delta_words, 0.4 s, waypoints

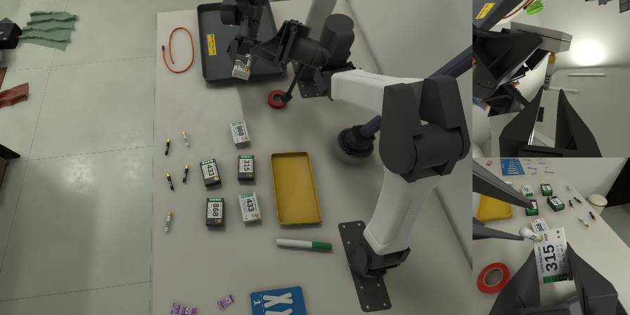R 5 549 535, -24 45 -86, -96 -27 12, 44. L 41 487 528, -88 -1 48, -40 -52 -75, 25. Camera 1477, -2 90 43, 100 2 0

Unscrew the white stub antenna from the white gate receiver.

R left 7 up 3 near 4 tipaway 5 ccw 13 tipleft 8 close 10 L left 5 down 2 near 2 tipnear 4 cw 13 tipright 6
